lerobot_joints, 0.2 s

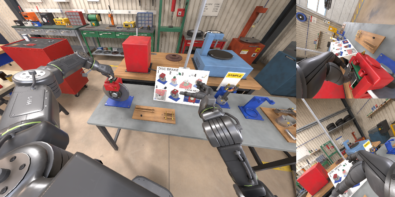R joints 31 20 -40 139 -7 -77 115, 489 -10 1192, 57 79 -23, 82 -56 9, 81, tips 13 -10 103, 18 89 104, 3 90 105, -11 90 102, -24 88 86. L joints 92 64 -105 46 147 -67 -116, 586 509 1052, 44 4 -90, -25 96 -8, 5, tips 12 -27 105, 13 -53 106, 6 -37 57, -8 -34 51, -18 -34 46. Torso joints 787. Base. Camera 128 33 1458, 64 26 -72, 38 -92 0
{"right_j1.pos": 31.4, "right_j2.pos": 19.7, "right_j3.pos": -40.3, "right_j4.pos": 139.2, "right_j5.pos": -6.9, "right_j6.pos": -77.5, "right_j7.pos": 114.8, "right_grip.pos": 100, "right_thumb_x.pos": 12.5, "right_thumb_y.pos": -10.3, "right_thumb_z.pos": 103.3, "right_index_x.pos": 17.7, "right_index_y.pos": 89.0, "right_index_z.pos": 104.3, "right_middle_x.pos": 3.3, "right_middle_y.pos": 89.6, "right_middle_z.pos": 105.3, "right_ring_x.pos": -10.6, "right_ring_y.pos": 89.9, "right_ring_z.pos": 102.2, "right_little_x.pos": -23.7, "right_little_y.pos": 87.8, "right_little_z.pos": 85.8, "left_j1.pos": 92.5, "left_j2.pos": 64.1, "left_j3.pos": -104.7, "left_j4.pos": 45.6, "left_j5.pos": 147.5, "left_j6.pos": -67.2, "left_j7.pos": -116.1, "left_grip.pos": 7, "left_thumb_x.pos": 11.6, "left_thumb_y.pos": -26.9, "left_thumb_z.pos": 104.7, "left_index_x.pos": 13.3, "left_index_y.pos": -52.7, "left_index_z.pos": 105.7, "left_middle_x.pos": 5.7, "left_middle_y.pos": -36.9, "left_middle_z.pos": 56.5, "left_ring_x.pos": -8.3, "left_ring_y.pos": -34.4, "left_ring_z.pos": 50.7, "left_little_x.pos": -18.0, "left_little_y.pos": -33.9, "left_little_z.pos": 46.1, "t1.pos": 787.0, "forward.pos": 0.0, "left.pos": 0.0, "turn_left.pos": 0.0}

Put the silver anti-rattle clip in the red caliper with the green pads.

{"right_j1.pos": 31.3, "right_j2.pos": 19.7, "right_j3.pos": -40.3, "right_j4.pos": 139.2, "right_j5.pos": -6.9, "right_j6.pos": -77.4, "right_j7.pos": 114.8, "right_grip.pos": 100, "right_thumb_x.pos": 12.5, "right_thumb_y.pos": -10.3, "right_thumb_z.pos": 103.3, "right_index_x.pos": 17.8, "right_index_y.pos": 89.0, "right_index_z.pos": 104.3, "right_middle_x.pos": 3.3, "right_middle_y.pos": 89.6, "right_middle_z.pos": 105.3, "right_ring_x.pos": -10.6, "right_ring_y.pos": 89.9, "right_ring_z.pos": 102.2, "right_little_x.pos": -23.7, "right_little_y.pos": 87.8, "right_little_z.pos": 85.8, "left_j1.pos": 92.3, "left_j2.pos": 64.1, "left_j3.pos": -104.7, "left_j4.pos": 45.6, "left_j5.pos": 147.6, "left_j6.pos": -67.1, "left_j7.pos": -116.2, "left_grip.pos": 0, "left_thumb_x.pos": 11.9, "left_thumb_y.pos": -33.1, "left_thumb_z.pos": 102.9, "left_index_x.pos": 13.9, "left_index_y.pos": -47.1, "left_index_z.pos": 104.3, "left_middle_x.pos": 5.7, "left_middle_y.pos": -36.9, "left_middle_z.pos": 56.7, "left_ring_x.pos": -8.4, "left_ring_y.pos": -34.3, "left_ring_z.pos": 50.7, "left_little_x.pos": -17.6, "left_little_y.pos": -34.0, "left_little_z.pos": 45.8, "t1.pos": 787.0, "forward.pos": 0.1, "left.pos": -0.2, "turn_left.pos": 0.0}
